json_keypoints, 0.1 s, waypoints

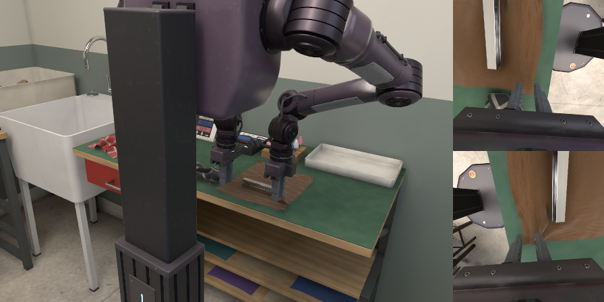R 326 -53 862, 0 0 -100, 100 3 0, 23. L 312 130 861, 1 0 -100, -100 -4 -1, 21. Base. Camera -565 -488 1404, 76 53 -38, 58 -81 2
{"right": {"points": [326.3, -52.7, 982.0, 305.1, -53.3, 862.0, 347.6, -52.0, 862.0]}, "left": {"points": [311.5, 129.7, 981.3, 291.9, 129.1, 861.2, 332.8, 130.6, 861.5]}, "base": [0.0, 0.0, 0.000]}

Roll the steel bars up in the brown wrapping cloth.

{"right": {"points": [325.4, -53.2, 980.5, 304.3, -54.2, 860.4, 346.8, -52.9, 860.5]}, "left": {"points": [311.3, 129.7, 978.7, 291.9, 128.9, 858.5, 332.8, 131.1, 858.9]}, "base": [-0.4, -0.9, 0.000]}
